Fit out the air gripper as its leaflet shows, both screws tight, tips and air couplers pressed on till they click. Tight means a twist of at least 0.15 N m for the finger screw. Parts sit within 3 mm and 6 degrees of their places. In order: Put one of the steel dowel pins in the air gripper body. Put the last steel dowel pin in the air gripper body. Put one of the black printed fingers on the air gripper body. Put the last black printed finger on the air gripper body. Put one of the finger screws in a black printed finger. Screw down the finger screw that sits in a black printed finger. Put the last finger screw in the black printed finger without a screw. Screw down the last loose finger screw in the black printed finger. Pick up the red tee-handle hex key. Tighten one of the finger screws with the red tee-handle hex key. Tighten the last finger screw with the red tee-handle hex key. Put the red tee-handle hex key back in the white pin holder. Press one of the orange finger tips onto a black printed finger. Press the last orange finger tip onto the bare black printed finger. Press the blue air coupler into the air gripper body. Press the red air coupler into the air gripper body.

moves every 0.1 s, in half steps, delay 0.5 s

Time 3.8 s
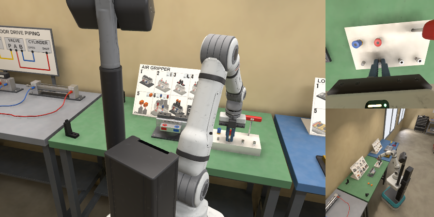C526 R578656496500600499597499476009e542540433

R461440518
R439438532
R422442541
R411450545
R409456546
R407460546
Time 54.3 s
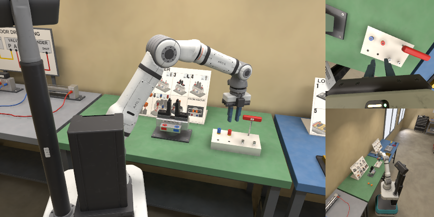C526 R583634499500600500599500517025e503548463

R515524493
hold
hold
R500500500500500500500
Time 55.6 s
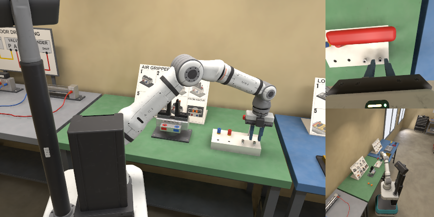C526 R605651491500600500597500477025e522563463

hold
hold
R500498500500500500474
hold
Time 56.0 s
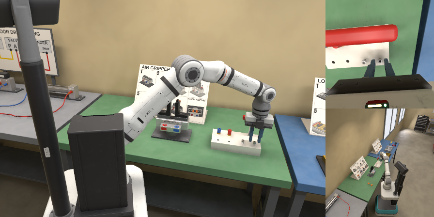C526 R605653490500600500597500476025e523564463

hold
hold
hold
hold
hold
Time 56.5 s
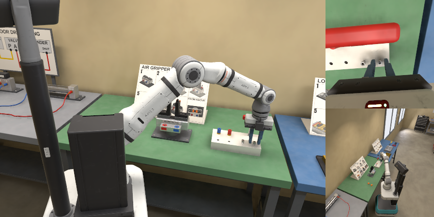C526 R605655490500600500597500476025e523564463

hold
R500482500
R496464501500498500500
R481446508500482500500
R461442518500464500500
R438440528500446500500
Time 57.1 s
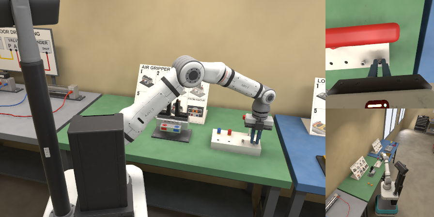C526 R605655490500600500597500476012e523564463

R419444535500432500500
R410452539500420500500
R406458540500412502500
R406462540498406502500
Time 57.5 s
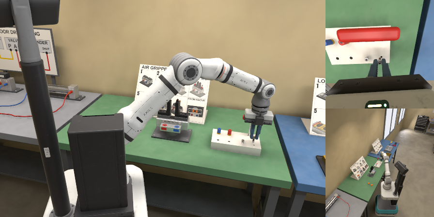C526 R603647491500600500599500484012e521562463

R404464542498402502500
R402468543500400502500
R402470543500400502500
R402474541500402502500
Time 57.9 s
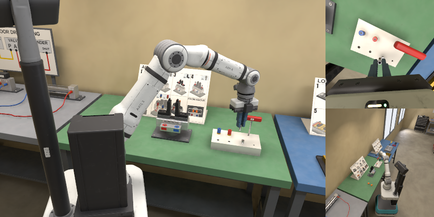C526 R587637498501600500594499533012e507551463

R400476543500404502500
R400480543500408502500
R402484543500414500500
R404494542500422500500
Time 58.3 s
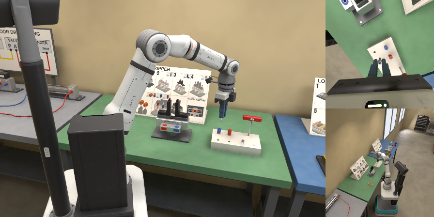C526 R567630506500600500551500586012e493542463

R410502539500432502500
R432514529500450502500
R457520518500468502500
R479518510500484502500
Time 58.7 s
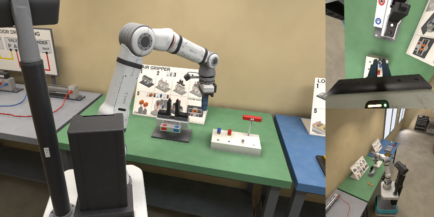C526 R546625515501600500487501599012e479537461

hold
hold
hold
hold
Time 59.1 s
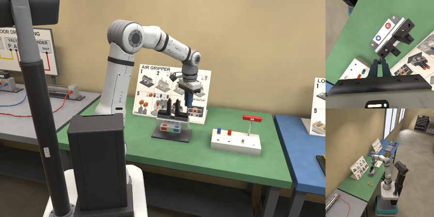C526 R530627522501600500447501585012e471535459

hold
hold
R502506500
R502512500
R500514500
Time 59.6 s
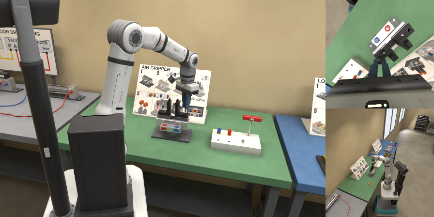C526 R529628522500600500443500582012e470535460

R500512500
R500512500
R500512500
hold
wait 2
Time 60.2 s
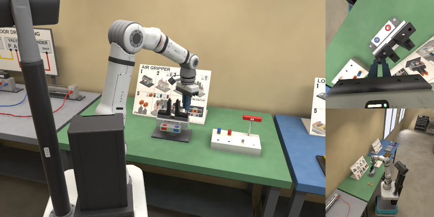C526 R529630522500600500443500582012e471535460

R500506500
R500512500
R500514500
R500512500
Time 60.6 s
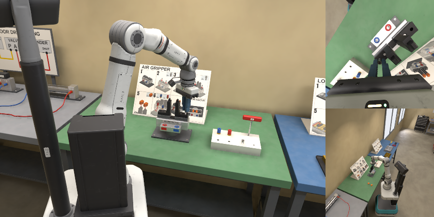C526 R529632522500600500443500582012e472535461

R500508500
R500506500
hold
hold
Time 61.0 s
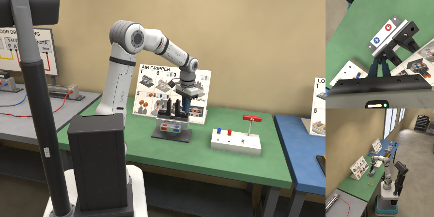C526 R529634522500600500443500582012e472535461

R500504498500550500500
R500502498500600500500
R500502498500626500500
R498502498500628500500
R498502498500628500500
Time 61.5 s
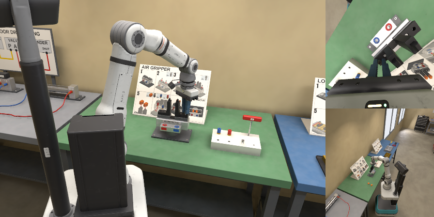C526 R529635522500600500443500582012e472535462

R498502498500628500500
R498502498500630500500
R498502498500630500500
R496502501500628500500
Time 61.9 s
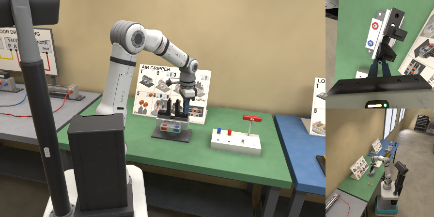C526 R529635522500600500495500600012e472535462

R496502501500628500500
R496502501500628500500
R496502501500628502500
R496502501502628502500
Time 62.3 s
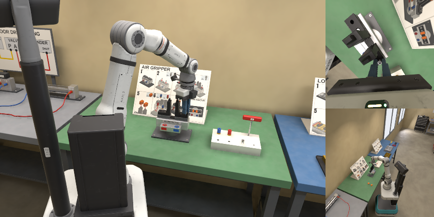C526 R529635522500600500575500566012e472535462

R496502503502628500500
R498502502500630500500
R498502502500630502500
R498502502502628502500
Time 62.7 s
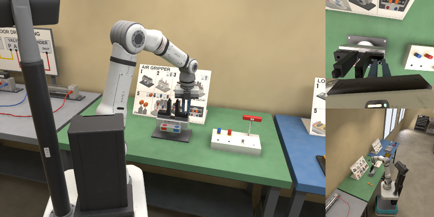C526 R529635522501600500598499483012e472535462

R498502502502628500500
R498502502502628500500
R500502502502628500500
R500502502502628500500
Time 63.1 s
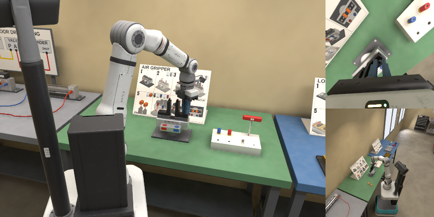C526 R529635522500600500548499412012e472535462

R500502502500630500500
R500502502500628500500
R500502500502628500500
R500502500502628500500
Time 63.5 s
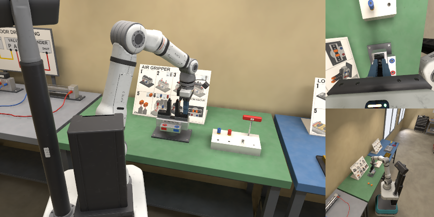C526 R529635522500600500461500408012e472535462

R500502500500620500515
R500502500500578500508
R500502500500532498500
hold
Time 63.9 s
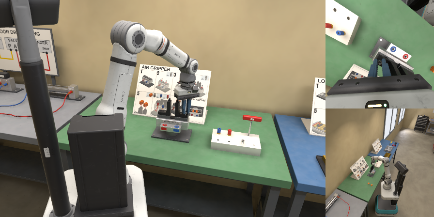C526 R529635522500600500404500474012e473536462

R500500500500492500500
R500498500500450500500
R500498500500404500500
R498498500500378500500
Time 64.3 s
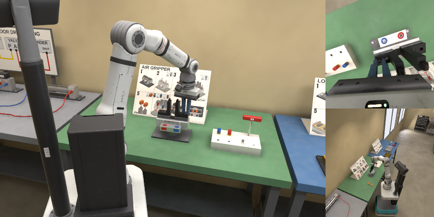C526 R529635522500600500412500548012e473535462

R498498500498372500500
R500498500498372500500
R500500500500372502500
R500500500500372502500
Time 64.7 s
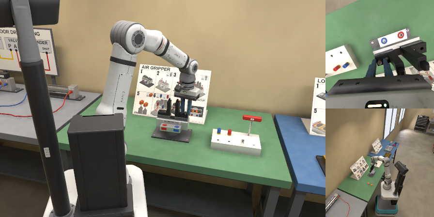C526 R529636522500600500408500540020e472535462

R500500500500372500500
R500500500500372500500
R500500500500372500500
R500500500498372500500
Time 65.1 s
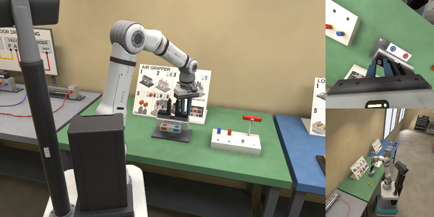C526 R529635523500600500411500455020e472535462

R500500500498372500500
R500500500500372500500
R500500500500372500500
R500500498500372500500
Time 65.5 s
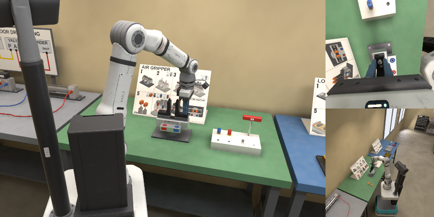C526 R529635523500600500480500402020e472535462

R500500500498372500500
R502500500500372500500
R500498500500372500500
R500498500500372500500
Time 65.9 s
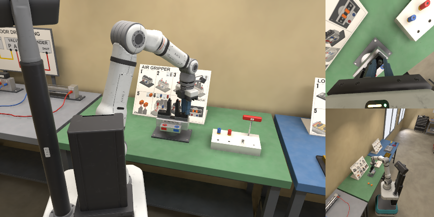C526 R529635523500600500564500423020e473536462

R500500500498372500500
R500500500498372500500
R500500500500372500500
R500500500500372500500
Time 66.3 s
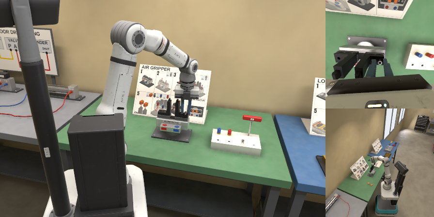C526 R529635523500600500600500502020e473536462

R500500500500372500500
R500500500500372500500
R500500500500380500480
R500500498500422500500
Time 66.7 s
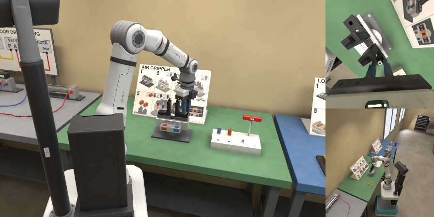C526 R529635523500600499560500580020e473536462

R500500500500468500500
hold
hold
hold
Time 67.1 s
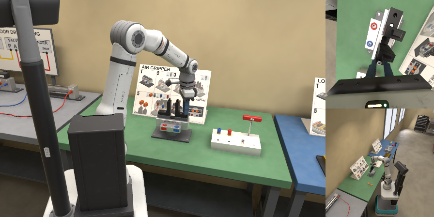C526 R529635523501600500475500597020e472535462

hold
hold
R500500500500550500500
R500500500500600500500
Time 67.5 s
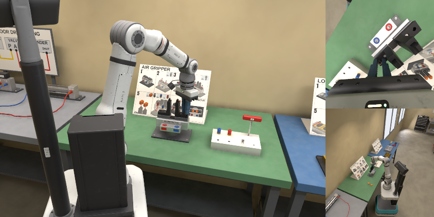C526 R529635522501600500444500583012e472535462

R500500500500626500500
R500500500500626500500
R500500500500628500500
R500500500500628500500
R500500500502628500500
R500500500502628500500
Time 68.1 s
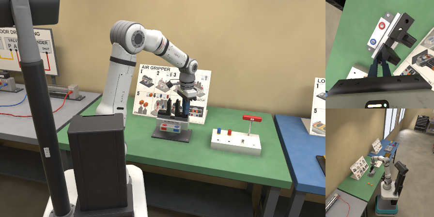C526 R529635522501600500473500596012e472535462

R500500500500628500500
R500500500500628500500
R498500500500628500500
R498500500500628500500
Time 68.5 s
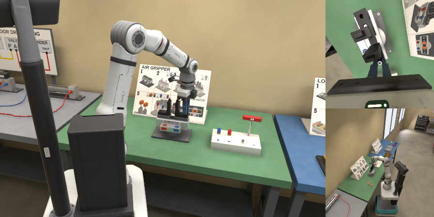C526 R529635522500600499559500581012e473536462

R498500500500628500500
R498500500500628500500
R498500500500628500500
R498500500500628500500
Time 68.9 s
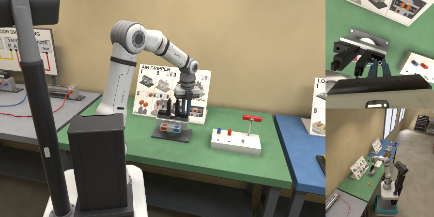C526 R529635523500600500600500505012e473536462

R498500500500628500500
R498500500502628500500
R498500500502628500500
R498500500500628500500
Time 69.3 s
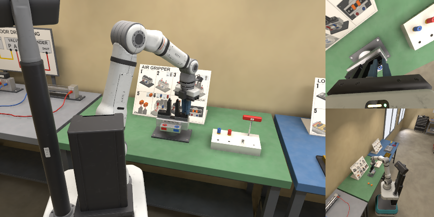C526 R529635523500600500566500425012e473536462

R498500500500628500500
R498500500502628500500
R498500500502628500500
R498500502500628500500
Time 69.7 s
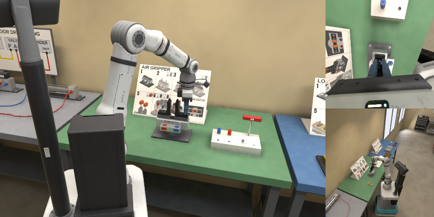C526 R529636522500600500482500402012e473536462

R498500502500628500500
R498500502500620500514
R498500502502580500508
hold
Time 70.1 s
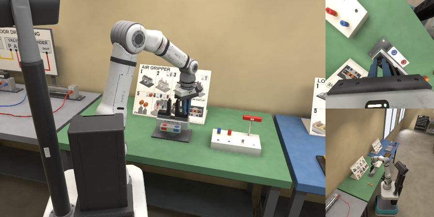C526 R529636522500600500412500453012e472535462

hold
R502500498500492500500
R500500500500450500500
R500500500500404500500
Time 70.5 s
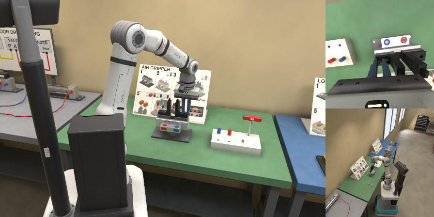C526 R529636522500600500407500538013e473536462

R500498500500378500500
R500500500498372500500
R500500500498372500500
R500500500500372500500
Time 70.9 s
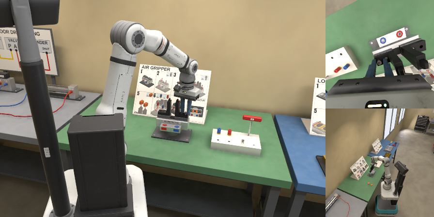C526 R529636523500600501413500549020e472535462

R500498500500372500500
R500498498500372500500
R500500500500372500500
R500500500500372502500
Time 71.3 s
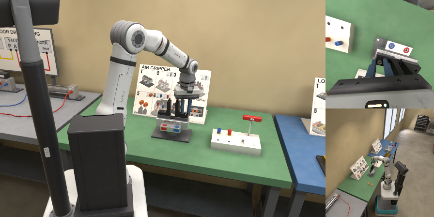C526 R529636523500600500403500476020e472535462

R500500500498372500500
R500500500498372500500
R500500500500372500500
R500500500500372500500
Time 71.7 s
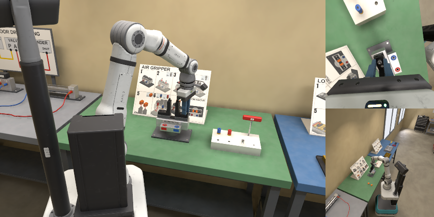C526 R529635523500600500458500409020e472535462

R500500500500372500500
R500500500498372500500
R500500500498372500500
R500500500500372500500
